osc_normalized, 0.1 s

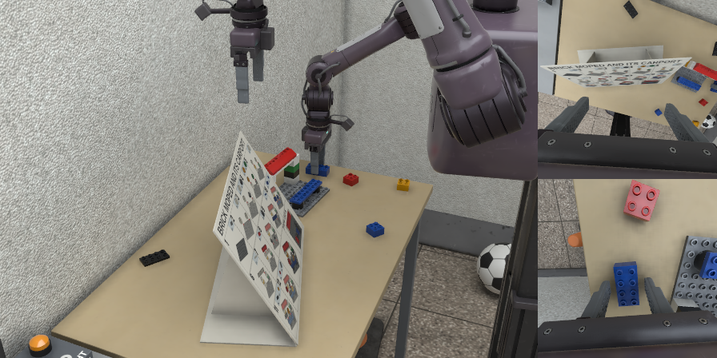R 418 -496 25, -1 0 -100, 14 99 0, 49. L 483 -11 445, 0 0 -100, 0 -100 0, 110. Base. Camera 183 1153 902, 20 -85 -48, -98 -22 -1

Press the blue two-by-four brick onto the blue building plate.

[-0.002, 0.001, -0.004, 0.000, 0.004, -0.001, 0.84, 0.000, 0.000, 0.000, 0.000, 0.000, 0.000, -1.00, 0.000, 0.000, 0.000]
